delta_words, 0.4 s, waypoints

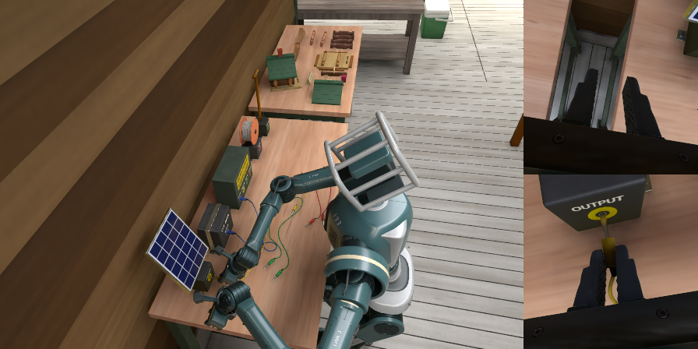R -263 1246 753, -56 82 15, 24 -1 97, 12. L -261 1114 539, -51 85 12, 25 1 97, 27. Base. Camera 1298, -6 69 72, 100 9 0

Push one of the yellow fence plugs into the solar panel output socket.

R left 24 up 1 away 6 tipaway 0 close 11 L down 1 cw 1 B500500500
